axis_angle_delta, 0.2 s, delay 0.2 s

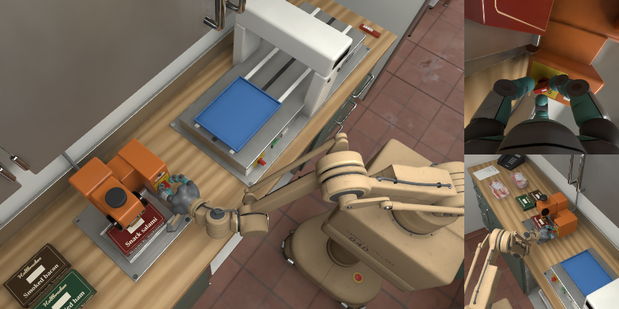R 455 -640 89, 0 -95 -31, -26 -30 92, 27, tips 0 -24 120, 21 12 120, -21 12 120. Camera 653 -258 1125, -36 -26 -89, -64 77 3

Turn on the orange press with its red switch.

gripper: 0.3; thumb: 0.0 0.9 -0.1; index: -0.7 -0.5 0.2; middle: 0.9 -0.5 0.1
